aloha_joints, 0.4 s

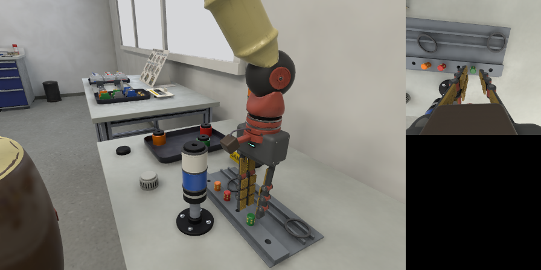R joints 41 27 34 85 1 34 -26, 477 -379 72, 0 1 -100, -26 -97 -1, 30. Torso joints 212. Camera 93 -549 405, 71 58 -39, 63 -77 1
[0.707, 0.475, 0.596, 1.478, 0.014, 0.596, -0.461, 0.23, 0.212]

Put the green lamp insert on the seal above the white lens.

[0.706, 0.508, 0.608, 1.464, 0.015, 0.566, -0.460, 0.23, 0.212]
